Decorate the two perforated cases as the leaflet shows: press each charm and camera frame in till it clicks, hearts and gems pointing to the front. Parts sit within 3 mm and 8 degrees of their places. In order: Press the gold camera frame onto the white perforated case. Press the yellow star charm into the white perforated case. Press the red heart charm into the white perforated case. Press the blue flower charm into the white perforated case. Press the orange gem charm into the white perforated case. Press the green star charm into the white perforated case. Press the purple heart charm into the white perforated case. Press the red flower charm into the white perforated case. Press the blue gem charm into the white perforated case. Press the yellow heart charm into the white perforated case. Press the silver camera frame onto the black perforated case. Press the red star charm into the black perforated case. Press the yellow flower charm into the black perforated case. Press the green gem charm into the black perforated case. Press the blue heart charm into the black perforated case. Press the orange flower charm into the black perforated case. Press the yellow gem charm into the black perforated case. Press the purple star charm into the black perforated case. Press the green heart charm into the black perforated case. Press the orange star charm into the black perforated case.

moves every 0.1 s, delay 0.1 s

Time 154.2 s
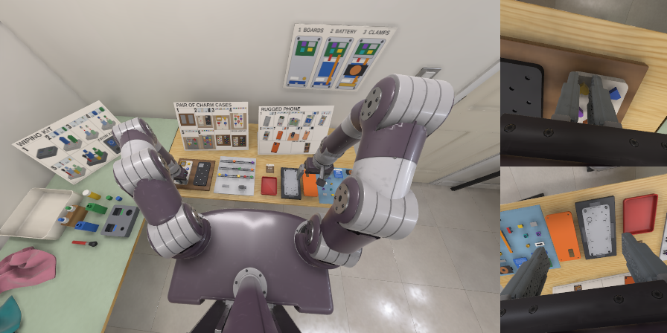C561 R565668322500600499400500507094e557547297 L403720340500600500400500507016e414596324

hold
L501502499
L501500499499501500510
L501500499499501500506
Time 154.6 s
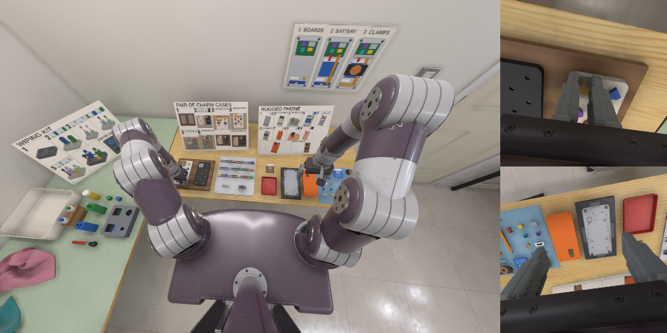C561 R565668322500600499400500507094e557546296 L403720340500600499400500507016e414596324

hold
L501499498
L501498498
L501494499
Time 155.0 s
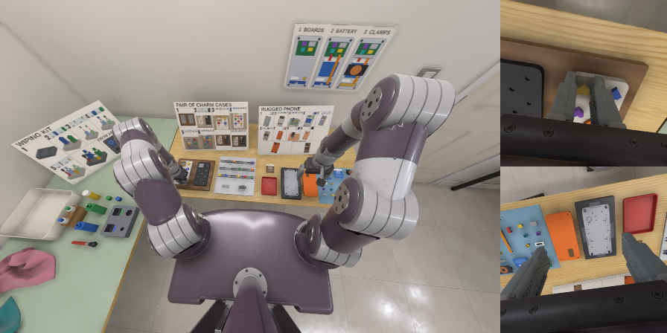C561 R565668322500600499400500507094e558546296 L403720340500600499400500508022e414596323

L502490499501499500500
L509490498504499502500
L519491497507498503519
L531492495508498503500
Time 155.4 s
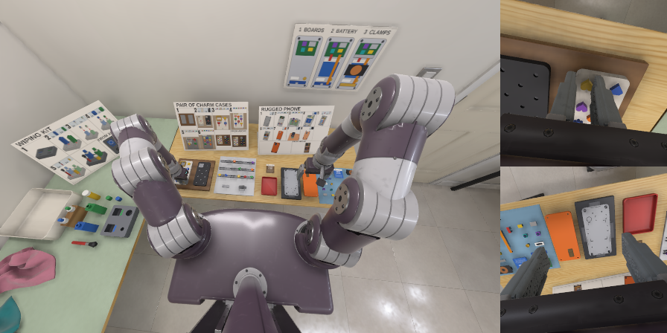C561 R565668322500600499400500507094e558546296 L406717339498600503400498507025e416593323

L539493493509498503500
L547495492510498502500
L553497491510498500500
L555498491510498498500
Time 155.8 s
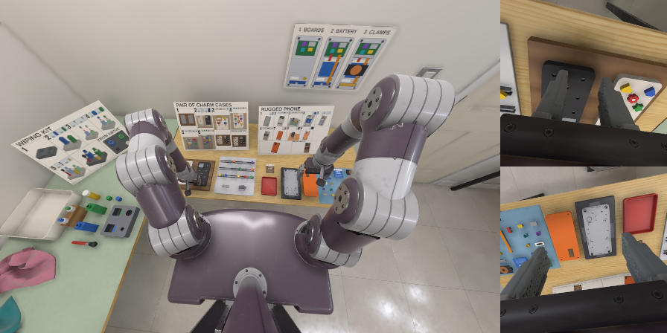C561 R565668322500600499400500507094e557546296 L424715336493598516400493503041e427588324

L555499491510499497500
L556499491510499495500
L557500491510499492500
Re500500499 L557502491510500490500e549516507
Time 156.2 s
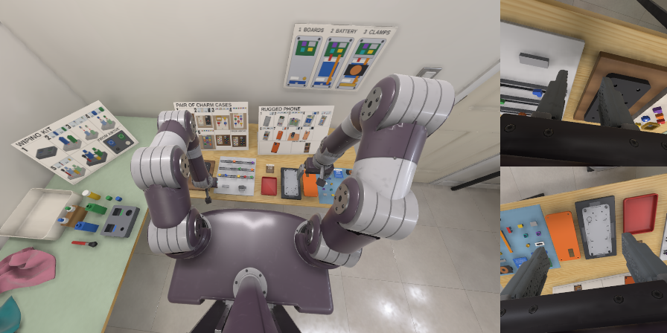C561 R565668322500600499400500507094e557546296 L448714333497595530400497499041e446590327

L557503491509500489500e551518503
L557504493508501488500e550518495
L554504493507501488500
L545505495505500494500
